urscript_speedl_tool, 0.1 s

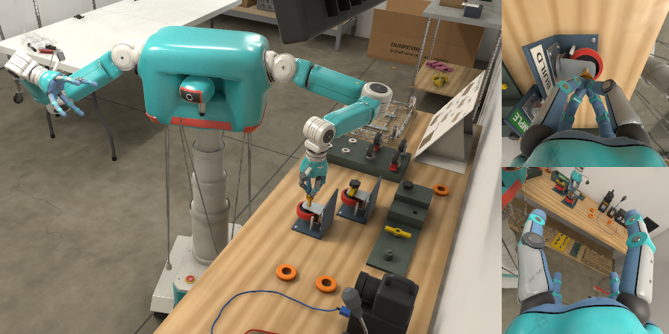R -499 663 1326, 88 33 -35, -44 29 -85, 126, tips 0 -73 123, 72 0 123, 0 72 123, -72 0 123. L 216 884 1187, 0 100 1, -96 0 -29, 0, tips 0 5 122, 7 0 124, 0 -5 122, -7 0 124. Base. Camera 1012, 2 56 83, 100 -3 0

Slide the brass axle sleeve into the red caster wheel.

speedl(in_tool([0.000, 0.000, 0.000, 0.00, 0.00, 0.00]), a=5) # right
rq_move(0) # right
set_thumb([0.000, 0.000, 0.000]) # right
set_index([0.000, 0.000, 0.000]) # right
set_middle([0.000, 0.000, 0.000]) # right
set_ring([0.000, 0.000, 0.000]) # right
speedl(in_tool([-0.003, 0.002, 0.026, 0.00, 0.00, 0.00]), a=5) # left
rq_move(255) # left
set_thumb([0.000, 0.009, 0.009]) # left
set_index([0.010, 0.000, 0.016]) # left
set_middle([0.000, -0.012, 0.020]) # left
set_ring([-0.009, 0.000, 0.012]) # left
set_base([0.000, 0.000, 0.00])
